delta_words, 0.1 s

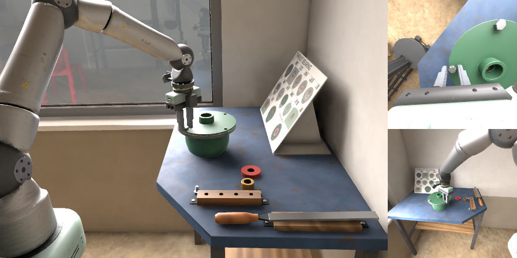R -49 429 974, 0 100 0, 72 0 69, 26. Camera 553, -2 41 91, 100 5 0

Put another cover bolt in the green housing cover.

R up 18 near 1 tipaway 0
